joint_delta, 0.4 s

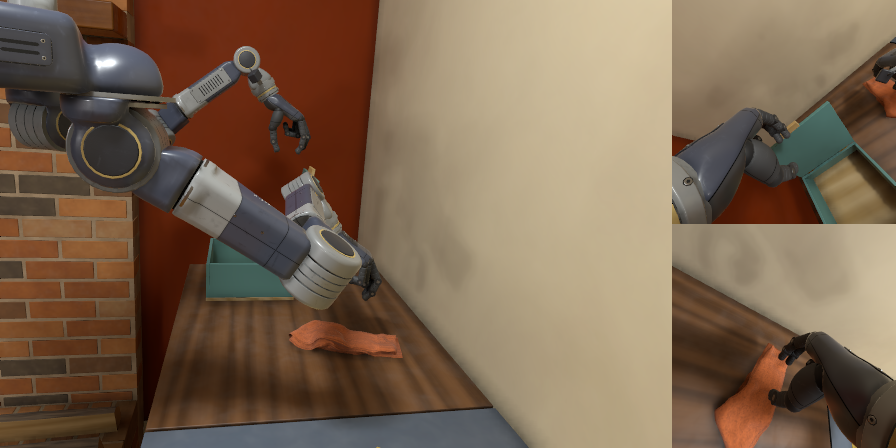R joints 29 61 -80 88 22 -100 90, 554 -164 896, 0 0 -100, 75 -66 0, 48, tips 15 15 124, 24 78 125, 7 78 125, -10 40 66, -22 39 59. L joints 31 87 -45 66 71 -92 -8, 618 184 1162, 0 0 -100, -82 57 0, 40, tips 15 -19 124, 23 -74 125, 6 -74 125, -10 -40 67, -21 -39 60. Torso joints 585. Base. Camera -106 -829 1270, 65 72 -24, 75 -65 8

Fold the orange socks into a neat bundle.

R517446453479454538542501t500500500m500500500r500500499l500501500 L500502501499501499500500t500500500i500500500m500500500l500500500 T499 B500500500
